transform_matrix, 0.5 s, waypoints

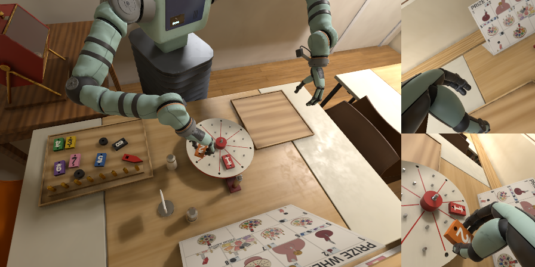R 542 -249 133, 0 1 -100, 86 51 0, 26, tips 13 20 104, 19 59 105, 4 59 105. L 623 192 192, -7 -29 -96, -97 25 -1, 58, tips 13 -4 105, 18 -75 105, 4 -75 105. Base. Camera 765 -479 706, -40 39 -83, 62 78 7
right matrix: -0.514 0.858 -0.001 0.542 0.858 0.514 0.007 -0.249 0.006 0.003 -1.000 0.133; gripper: 0.026; thumb: 0.013 0.020 0.104; index: 0.019 0.059 0.105; middle: 0.004 0.059 0.105
left matrix: -0.244 -0.968 -0.065 0.623 -0.925 0.252 -0.286 0.192 0.293 -0.009 -0.956 0.192; gripper: 0.058; thumb: 0.013 -0.004 0.105; index: 0.018 -0.075 0.105; middle: 0.004 -0.075 0.105
base: 0.000 0.000 0.000

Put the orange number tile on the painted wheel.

right matrix: -0.425 0.905 0.006 0.575 0.905 0.425 0.002 -0.220 -0.001 0.006 -1.000 0.085; gripper: 0.011; thumb: 0.017 0.049 0.093; index: 0.017 0.040 0.098; middle: 0.004 0.048 0.101
left matrix: -0.244 -0.968 -0.066 0.622 -0.924 0.253 -0.286 0.192 0.293 -0.009 -0.956 0.192; middle: 0.004 -0.074 0.105
base: 0.000 -0.001 0.001
